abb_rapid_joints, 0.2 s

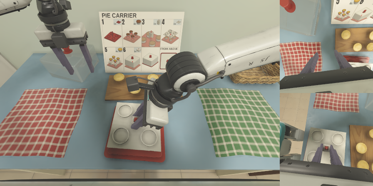R joints 109 27 -113 127 -88 46 11, 324 14 902, 3 39 -92, 100 -7 0, 27. L joints 101 42 -92 88 -82 95 -126, 512 234 979, 1 0 -100, 14 -99 1, 70. Torso joints 334. Base. Head 0 52. Camera 145 0 1296, 62 0 -79, 0 -100 0
T_ROB_R: MoveAbsJ [109.4,27.5,-112.9,126.6,-88.3,46.3,11.3], vmax, fine, tool0;
T_ROB_R: g_MoveTo 27.4;
T_ROB_L: MoveAbsJ [101.2,42.3,-92.2,87.8,-81.9,95.2,-126.4], vmax, fine, tool0;
T_ROB_L: g_MoveTo 69.7;
Set_torso [334.5];
Set_base [0.0,0.0,0.0];
Set_head [-0.1,52.0];

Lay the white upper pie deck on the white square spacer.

T_ROB_R: MoveAbsJ [109.5,27.4,-112.9,126.7,-88.0,46.7,11.3], vmax, fine, tool0;
T_ROB_R: g_MoveTo 48.4;
T_ROB_L: MoveAbsJ [101.3,42.3,-92.2,87.8,-81.9,95.3,-126.4], vmax, fine, tool0;
Set_head [-0.2,52.0];
